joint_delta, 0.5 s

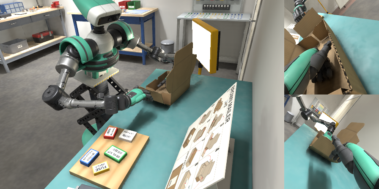R joints 52 59 -29 83 131 -80 -74, 520 -247 77, 7 53 -85, 9 84 53, 0, tips 55 104 74, 21 75 126, 4 78 125, -12 78 122, -33 79 109. L joints 59 31 -43 90 87 -80 -53, 523 56 -15, 2 -12 -99, 4 99 -12, 0, tips 57 -103 75, 22 -26 84, 9 -32 87, -9 -30 84, -23 -32 79. Torso joints 188. Base. Camera 972 -897 616, -48 70 -53, 84 54 -5

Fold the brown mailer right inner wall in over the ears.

R479450512541514570522500i500500500m500500500r500500500l500500499 L492497494482498501489500t500500501i497488505m496490514r502500501l501500500 T499 B500500500
